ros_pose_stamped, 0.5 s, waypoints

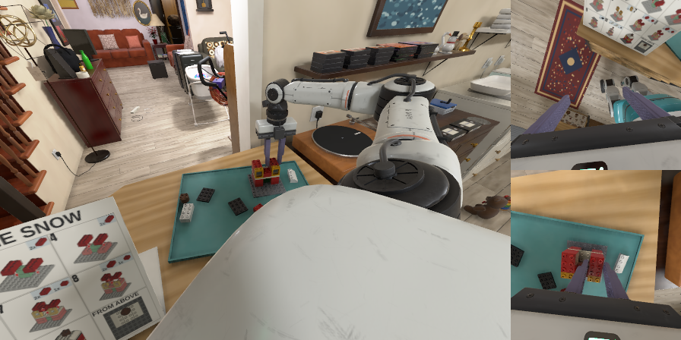R 334 -600 97, 0 1 -100, -74 -67 0, 36. L 269 258 382, 0 0 -100, 0 -100 0, 128. Base. Head -60 40. Camera 112 -74 532, 38 -66 -65, -87 -50 0
right_pose: {position: {x: 0.3344, y: -0.5997, z: 0.0968}, orientation: {x: -0.913, y: 0.407, z: 0.003, w: 0.001}}
right_gripper: {position: 0.0363}
left_pose: {position: {x: 0.2687, y: 0.2584, z: 0.3824}, orientation: {x: 1.000, y: 0.000, z: 0.000, w: 0.000}}
left_gripper: {position: 0.1280}
base: {forward: 0.0000, left: 0.0000, turn_left: 0.000}
head: {pan: -1.051, tilt: 0.701}

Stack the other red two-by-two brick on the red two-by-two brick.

right_pose: {position: {x: 0.3304, y: -0.5807, z: 0.1354}, orientation: {x: -0.919, y: 0.395, z: 0.003, w: 0.002}}
right_gripper: {position: 0.0403}
left_pose: {position: {x: 0.2685, y: 0.2587, z: 0.3820}, orientation: {x: 1.000, y: 0.000, z: 0.000, w: 0.000}}
base: {forward: -0.0002, left: 0.0000, turn_left: 0.000}
head: {pan: -1.049, tilt: 0.701}
